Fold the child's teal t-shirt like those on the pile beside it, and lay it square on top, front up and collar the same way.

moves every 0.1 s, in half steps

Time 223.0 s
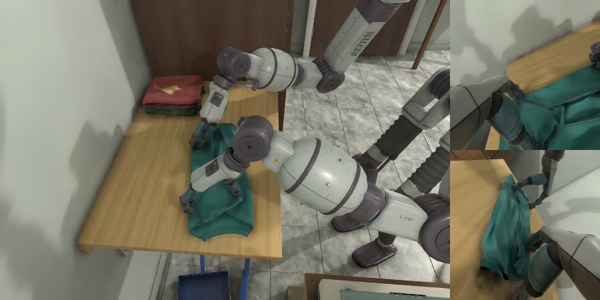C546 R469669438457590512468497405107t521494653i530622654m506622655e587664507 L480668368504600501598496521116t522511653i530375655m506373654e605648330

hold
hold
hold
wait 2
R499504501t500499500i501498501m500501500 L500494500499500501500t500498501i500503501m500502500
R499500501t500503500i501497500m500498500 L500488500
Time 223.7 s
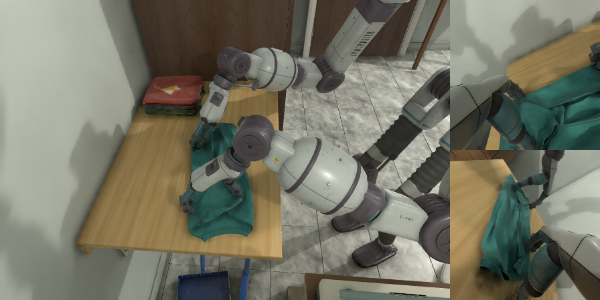C546 R469668438457590512468497405108t521494653i530622655m506622655e587664507 L480668368503600501598496521119t522512653i530373654m506373654e605648330

R499494501t500506500i500494500m500495500 L499482501499498501500m500502500
R499490501t500510500i500491500m500491500 L499480501497498503500
R499486501t500510500i500490500m500490500 L501476501499498504500
R499484501t500511500i500490500m500489500 L504476501499498504500
R500482500t500511500i500490500m500489500 L504476501499496504500
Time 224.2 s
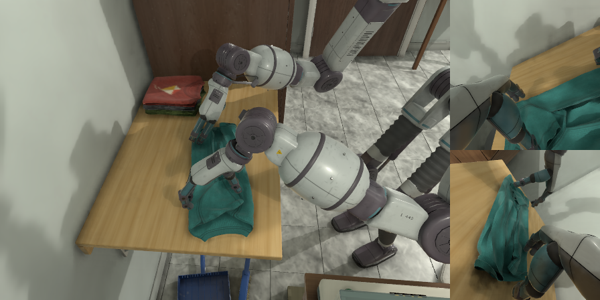C546 R469665438458590513467498405080t522508653i530609655m506608655e585663507 L480662368500600499597500523114t522510653i530375655m506374654e604647330

R501484499t500512500i500489500m500489500 L504476501497496503500
R503484497t500511500i500489500m500489500 L506478500497496503500
R504484499t500510500i500489500m499489500 L508478500496496504500
R507482499499500501500t500509500i500489500m499489500 L516478502494494508500
R509482497497498503500t500509500i500489500m500489500 L518480502493492513500
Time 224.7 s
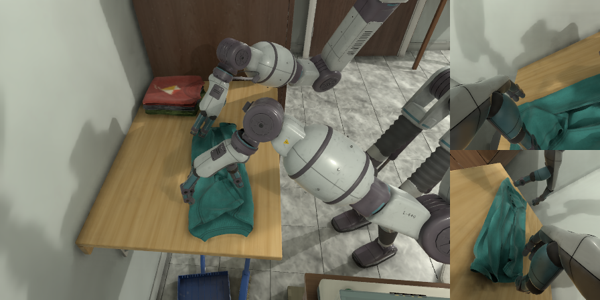C546 R470661438457589512468498405047t521523653i530591655m505591655e584663507 L482656368495600496596506527114t522510653i530375655m506374654e605648330

R513482496496496501500t500509500i500489500m500489500 L523482503490490515500
R514484497496494501500t500509500i500489500m500489500 L525484503490488515500
R516486496494494503500t500510500i500489500m500488500e513504502 L530488502490488518500
R517488494494494503500t500510500i500492500m500493500 L533490502490488518500
R520488492494494503500t500511500i500494500m500495500 L537492500489486517500e535516496
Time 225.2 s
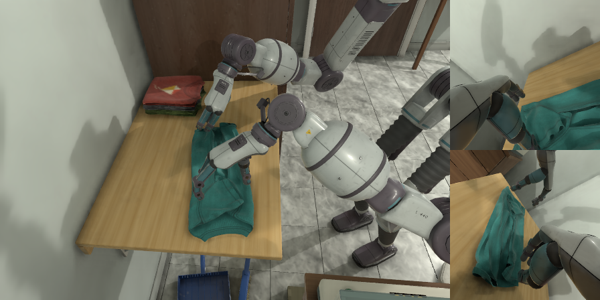C546 R473657437455589507472493404020t522536653i530577655m506576655e586663508 L488653368482598487591521535114t522510653i530375655m506374654e613652330

R521490493494494503500t500501499i500497499m500498499 L538494502489486517500
R523496495493494501500t501508497i500491497m500494498 L540498500489486517500
R524498493t500501500i500498500m500498500 L541498502490486518500
R523502492499496501500t500502500i500499500 L541498502487486518500
R523504492t500508498i500496499m500499499 L540500500487486518500
